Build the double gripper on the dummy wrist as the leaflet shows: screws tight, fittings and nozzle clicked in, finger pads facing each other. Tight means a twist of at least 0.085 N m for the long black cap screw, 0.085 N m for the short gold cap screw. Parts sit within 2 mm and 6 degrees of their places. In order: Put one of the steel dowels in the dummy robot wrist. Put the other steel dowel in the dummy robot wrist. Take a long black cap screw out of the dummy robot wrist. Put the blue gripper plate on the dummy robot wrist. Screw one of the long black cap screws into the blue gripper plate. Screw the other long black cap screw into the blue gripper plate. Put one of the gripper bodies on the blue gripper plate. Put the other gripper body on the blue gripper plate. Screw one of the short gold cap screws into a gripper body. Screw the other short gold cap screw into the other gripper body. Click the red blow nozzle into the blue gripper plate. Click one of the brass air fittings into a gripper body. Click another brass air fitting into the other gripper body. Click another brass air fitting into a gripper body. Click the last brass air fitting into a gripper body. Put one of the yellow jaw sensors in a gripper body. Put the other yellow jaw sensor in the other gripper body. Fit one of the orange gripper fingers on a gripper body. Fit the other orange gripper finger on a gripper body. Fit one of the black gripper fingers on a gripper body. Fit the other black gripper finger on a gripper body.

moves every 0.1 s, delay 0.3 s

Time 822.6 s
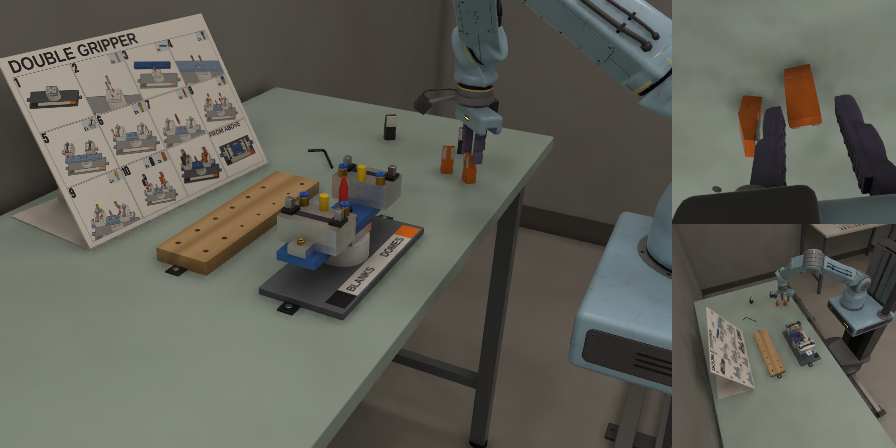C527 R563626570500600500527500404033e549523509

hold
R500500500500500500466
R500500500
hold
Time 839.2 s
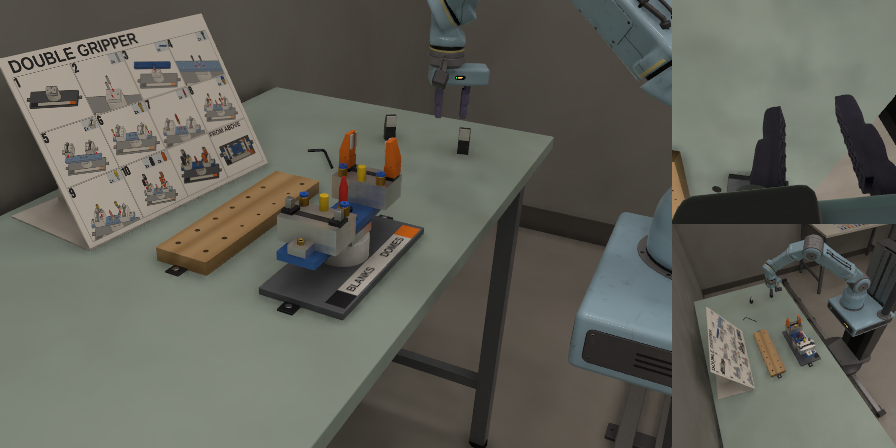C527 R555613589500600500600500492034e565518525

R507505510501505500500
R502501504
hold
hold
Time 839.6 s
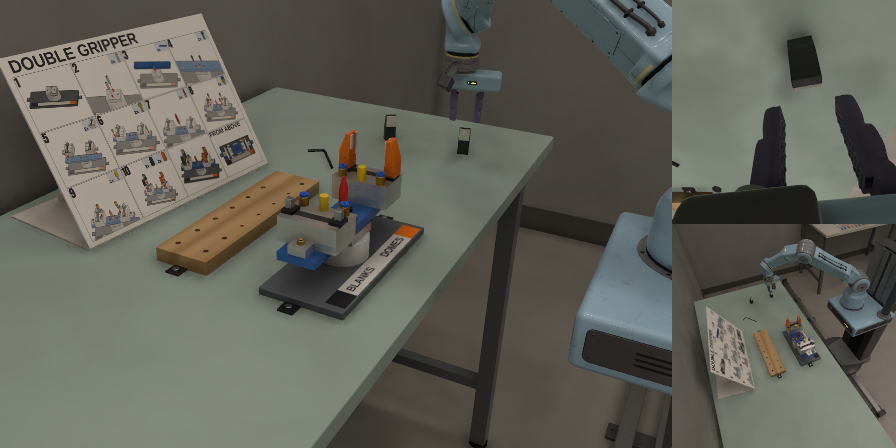C527 R562618601500600500597500474034e566524532

R502506503500499500500
R504512506
R504517505500499500500e497512507
R501518501
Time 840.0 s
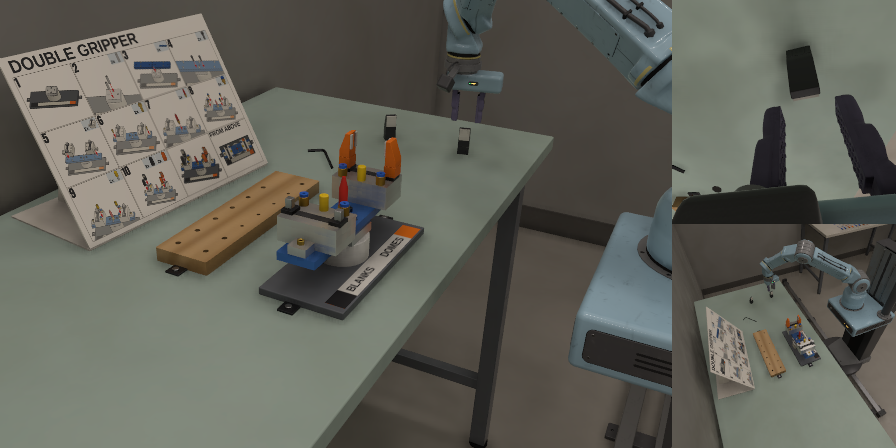C527 R563618602500600500597500474034e566525533

R500518499
R501515500
R501509499
hold
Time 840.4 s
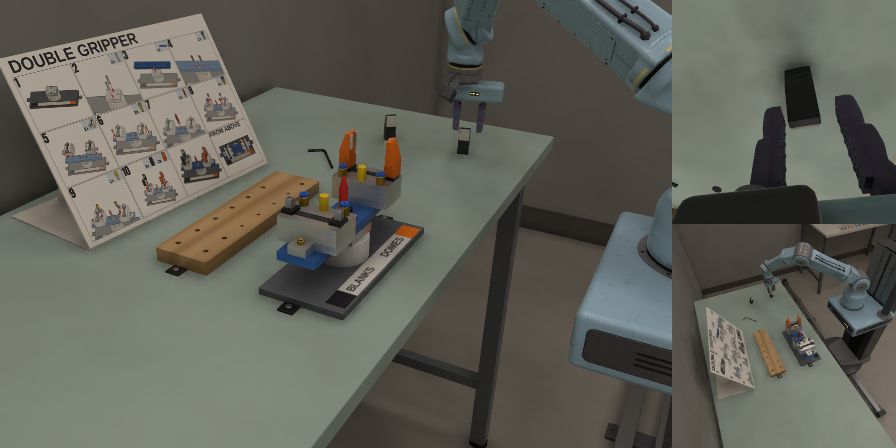C527 R564626603500600500597500475034e565530536

hold
R500499500500500500466
hold
hold
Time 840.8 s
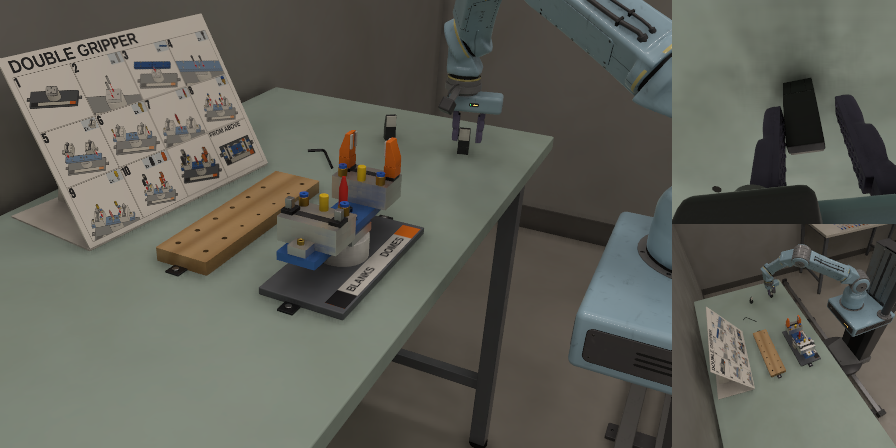C527 R564629603500600500597500475034e565531537

hold
hold
hold
R500488500
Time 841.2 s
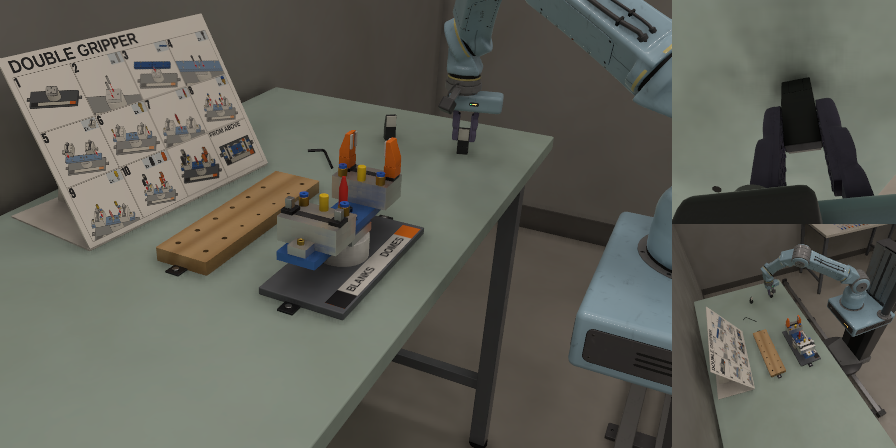C527 R564629603500600500597500475021e565531537

R498477496500499500500
R490472482500495500500
R480473468500490500500
R474476459500488500500
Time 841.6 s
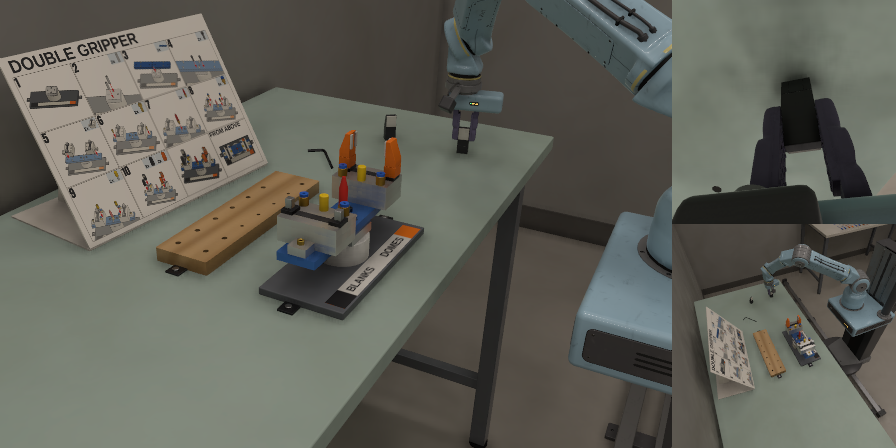C527 R564625603500600500597500475021e566528535

R472478454500486500500
R471478452499486500500
R472479454499486499500
R472479454500486499500
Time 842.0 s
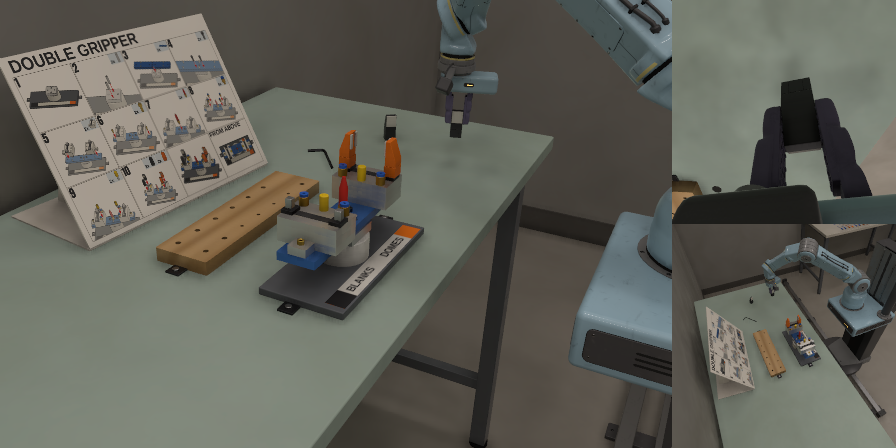C527 R557616591500600501599500487021e564518524

R472479453500486500500e499480461
R471478453500486500500
R471478453500486500500
R472479454499486500500
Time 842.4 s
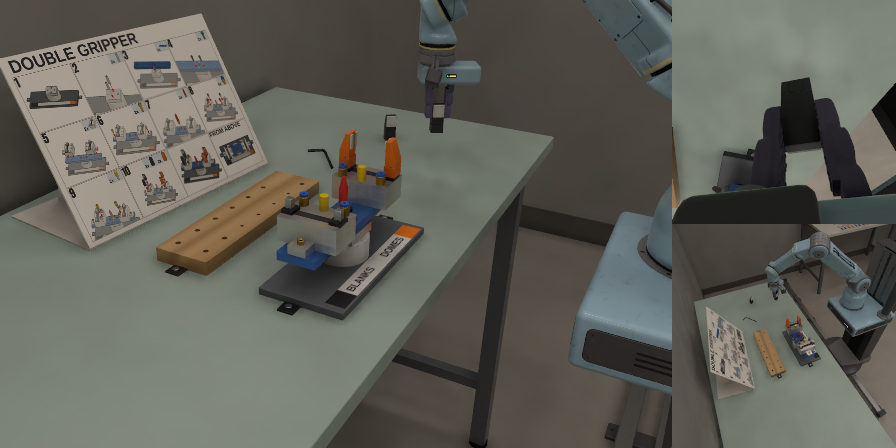C527 R543605568500600500599500512021e563504503

R472479453499486500500
R472479453500486500500
R472479453500486500500
R472479454500486500500
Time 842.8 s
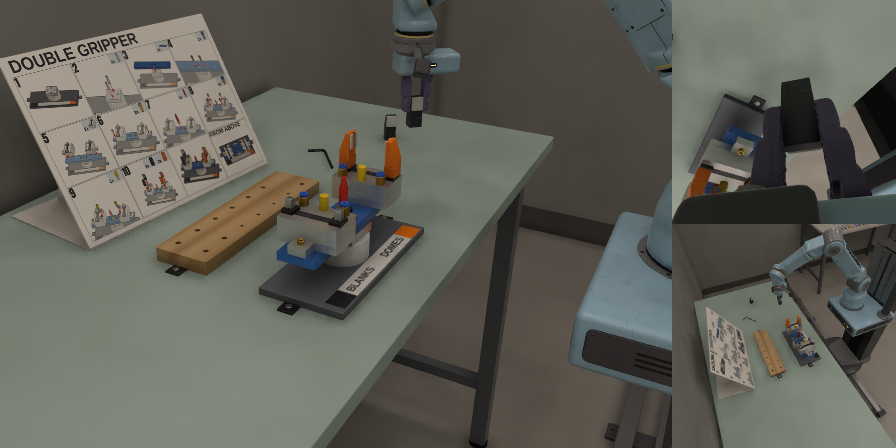C527 R530595547500600500594500533021e565497488

R471479453500486500500
R472479453500486500500
R472479453500486500500
R471479453499486500500e500499479
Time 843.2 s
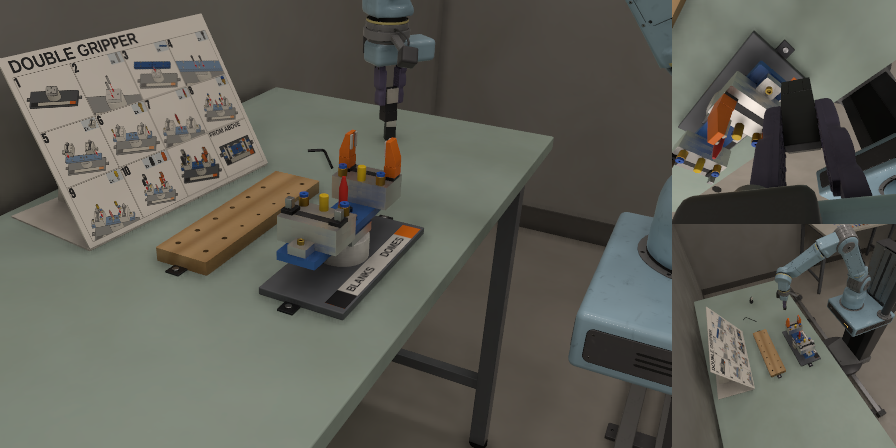C527 R519587529500600500587500550020e568494479

R471479454499486500500
R471479453500486500500
R472480454500486500500
R472481453500486500500
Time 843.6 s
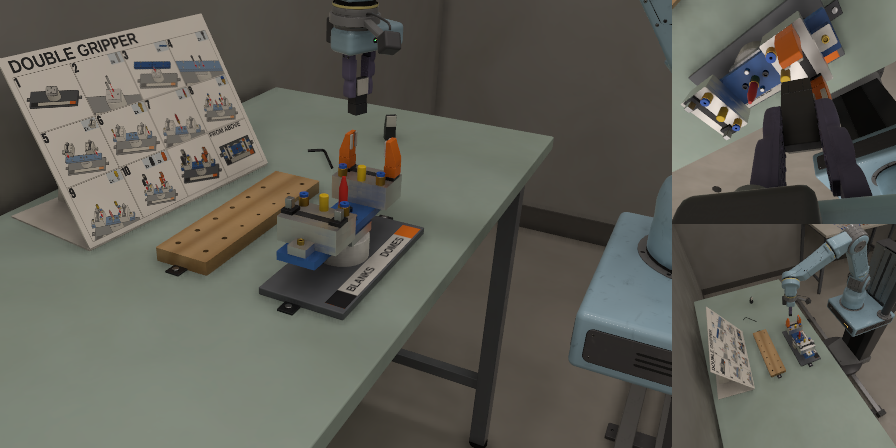C527 R505577506500600500572500569020e569492468

R472486453500487500500
R477509461500489500500
R483533472499491500500
R490550484499495500500
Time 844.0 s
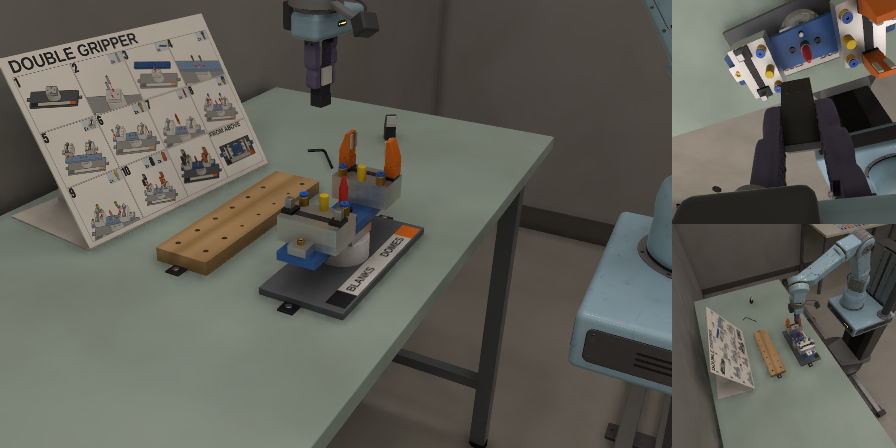C527 R493568485500600501556499583020e566494461

R497554495
R500546500500500501500
R501532502
R501517501
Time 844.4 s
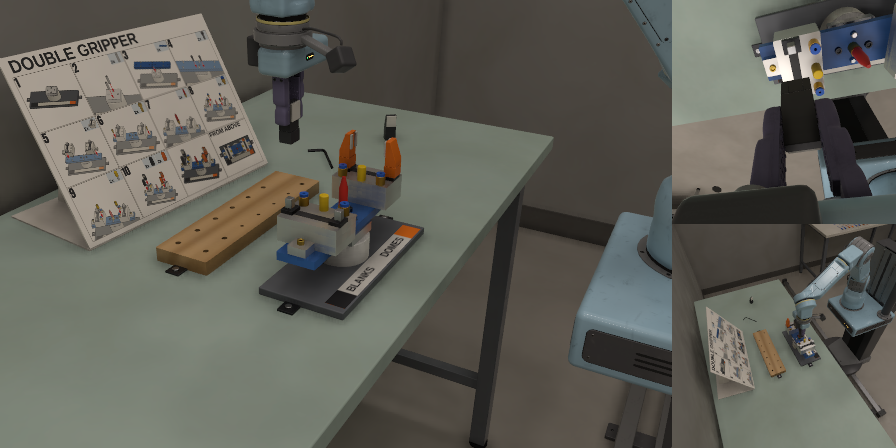C527 R486583474501600500546500589020e558501458

hold
hold
hold
R501502501
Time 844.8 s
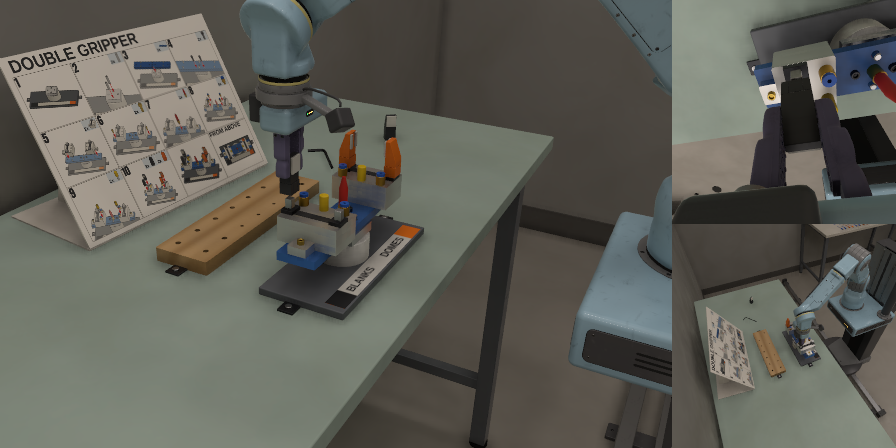C527 R486595474500600500546500589020e555504458

R501504501
R500507500
R500509500e496505496
R500511500
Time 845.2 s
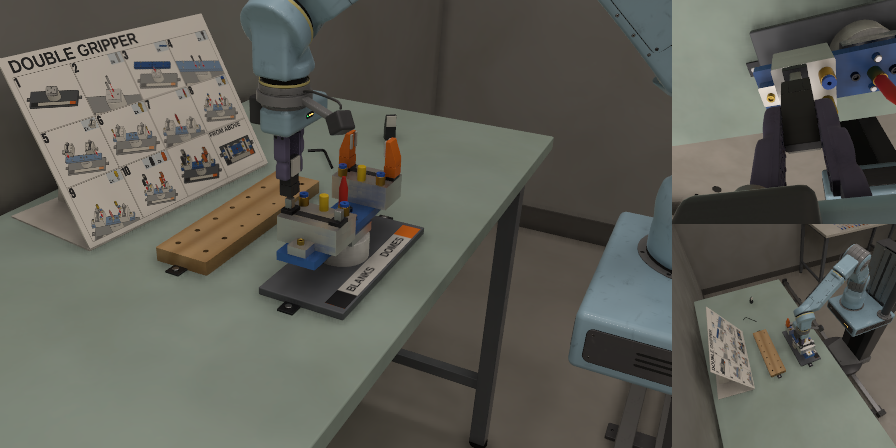C527 R486596475500600500546500589020e555504458

R500510500
R500506500
R500502500
hold
